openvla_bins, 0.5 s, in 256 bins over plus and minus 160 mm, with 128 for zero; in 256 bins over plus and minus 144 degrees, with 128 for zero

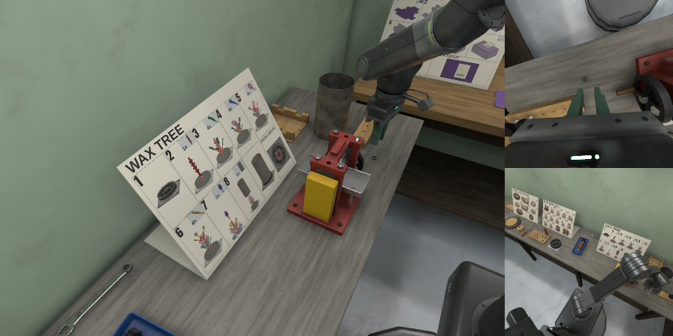R 342 -83 850, 5 72 69, -69 52 -50, 20. Camera 626, -5 -72 -69

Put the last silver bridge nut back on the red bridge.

136 151 155 128 122 123 47
